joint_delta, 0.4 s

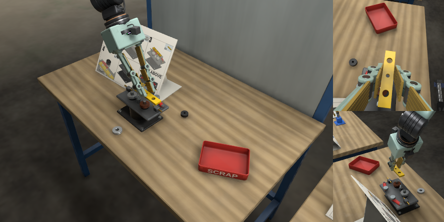R joints 2 42 95 -43 51 -62, 850 -212 186, 0 -53 -85, -100 0 0, 27. Torso joints 155. Camera 350 -854 802, 51 54 -67, 73 -69 0

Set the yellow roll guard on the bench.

R564516515451451496474
